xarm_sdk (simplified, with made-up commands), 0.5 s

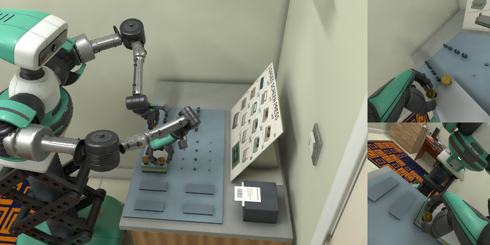R 481 -36 75, -1 1 -100, -100 -6 1, 30, tips 15 24 124, 24 69 125, 6 70 125, -10 40 66, -21 39 59. L 419 152 78, 0 0 -100, -12 -99 0, 30, tips 15 -24 125, 24 -69 125, 6 -69 125, -10 -41 66, -21 -39 60. Base. Camera 680 -966 1080, -9 75 -66, 99 10 -2
right.set_servo_cartesian([480.5, -36.3, 75.5, 179.6, 0.4, -86.7])
right.set_gripper_position(265)
right.move_thumb(15.0, 24.3, 124.3)
right.move_index(24.0, 68.9, 124.9)
right.move_middle(6.4, 69.6, 125.0)
right.move_ring(-9.9, 40.1, 66.0)
right.move_little(-21.4, 39.1, 59.5)
left.set_servo_cartesian([418.7, 151.7, 78.0, 179.9, 0.3, -6.6])
left.set_gripper_position(265)
left.move_thumb(15.1, -24.3, 124.5)
left.move_index(23.6, -69.2, 125.1)
left.move_middle(5.9, -69.4, 125.2)
left.move_ring(-9.6, -40.6, 66.5)
left.move_little(-21.4, -38.8, 59.8)
base.move(0.0, 0.0, 0.0)

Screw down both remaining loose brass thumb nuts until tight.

right.set_servo_cartesian([481.2, -36.7, 75.2, 179.8, 0.1, -71.0])
right.set_gripper_position(259)
right.move_thumb(15.0, 24.4, 123.8)
right.move_index(24.0, 68.4, 124.9)
right.move_middle(6.5, 69.6, 124.9)
right.move_ring(-10.0, 40.1, 65.8)
right.move_little(-20.8, 39.2, 58.7)
left.set_servo_cartesian([417.8, 150.6, 78.1, 180.0, 0.8, 8.8])
left.set_gripper_position(263)
left.move_thumb(15.4, -24.9, 124.0)
left.move_index(23.6, -68.5, 125.1)
left.move_middle(6.7, -68.9, 124.7)
left.move_ring(-9.7, -40.7, 66.6)
left.move_little(-21.2, -38.8, 59.8)
